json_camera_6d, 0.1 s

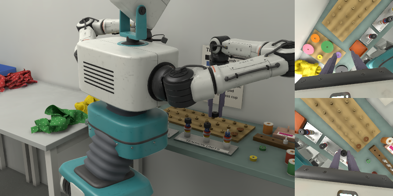R 253 58 1296, -1 94 34, 100 3 -5, 25. L -13 -54 1485, 0 95 32, 23 31 -92, 60. Base. Camera 585, 0 -95 -33
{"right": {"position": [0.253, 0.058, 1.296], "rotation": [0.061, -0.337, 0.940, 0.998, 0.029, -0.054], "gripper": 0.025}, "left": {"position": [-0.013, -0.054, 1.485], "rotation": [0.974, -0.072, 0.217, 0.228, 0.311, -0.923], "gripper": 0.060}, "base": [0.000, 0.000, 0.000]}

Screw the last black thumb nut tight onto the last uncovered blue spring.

{"right": {"position": [0.275, 0.069, 1.257], "rotation": [-0.009, -0.325, 0.946, 1.000, 0.002, 0.010], "gripper": 0.014}, "left": {"position": [-0.013, -0.053, 1.485], "rotation": [0.974, -0.071, 0.217, 0.228, 0.312, -0.922], "gripper": 0.060}, "base": [0.000, 0.000, 0.000]}
